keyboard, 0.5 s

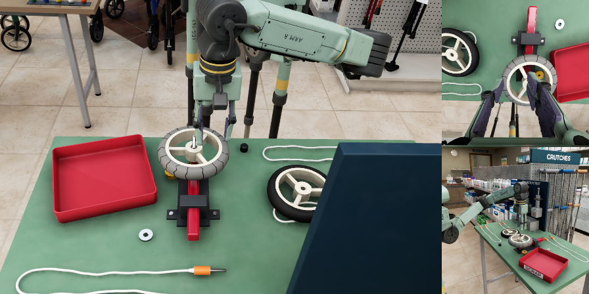R 14 513 598, 0 100 -1, -100 0 -8, 44. Camera 670, 4 68 73, 100 -6 0

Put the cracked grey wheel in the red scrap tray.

> d19 f30 w23 e3
